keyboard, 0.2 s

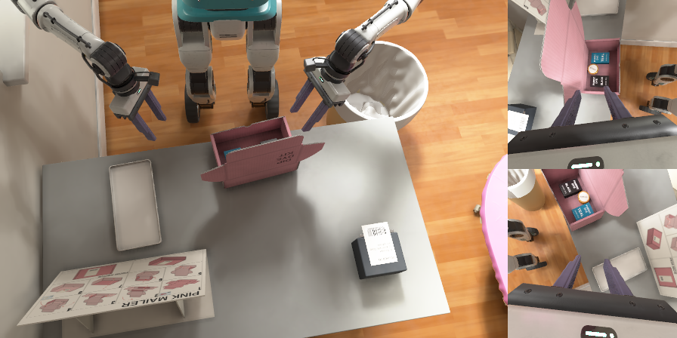R -244 1105 513, 24 95 -19, -33 -10 -94, 56. L 151 1099 541, -35 89 -27, -44 10 89, 56. Base. Camera 2083, 2 94 33, 100 -2 0

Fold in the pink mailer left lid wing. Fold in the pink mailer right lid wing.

R> d25 r6 s21 i2 q4 j2 L> d22 f3 w1 k1 q1 j3
